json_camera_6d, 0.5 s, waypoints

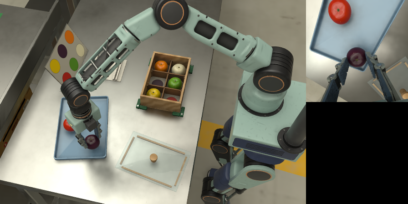R -221 128 1232, 1 55 83, 74 -56 37, 47. Base. Camera 1174, 0 -55 -84
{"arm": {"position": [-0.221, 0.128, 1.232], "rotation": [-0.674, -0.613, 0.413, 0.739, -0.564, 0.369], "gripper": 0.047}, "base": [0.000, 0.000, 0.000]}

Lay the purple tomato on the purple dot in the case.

{"arm": {"position": [-0.181, 0.048, 1.201], "rotation": [-0.675, -0.612, 0.411, 0.737, -0.564, 0.371], "gripper": 0.046}, "base": [0.000, 0.000, 0.000]}
